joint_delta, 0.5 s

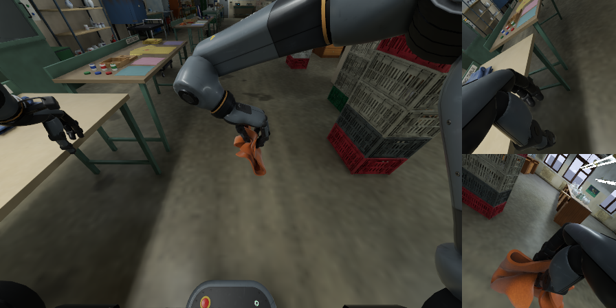R joints 134 31 -119 85 -66 105 -32, 490 -63 945, 9 -18 -98, 0 -98 18, 6, tips 6 33 123, 24 52 125, 6 59 125, -13 56 121. L joints 128 125 -118 108 -101 68 -146, 479 470 940, 0 1 -100, -90 -44 -1, 54, tips 17 -11 124, 27 -82 125, 6 -82 125, -16 -82 121. Torso joints 479. Base. Head 0 45. Camera 131 1 1237, 71 0 -71, 0 -100 0

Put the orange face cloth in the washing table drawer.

R499499499498500500499494t514540482i498479489m500488495r500494498 L500497499499500499501499t500500500i500500500m500499500r500500501 B344500500
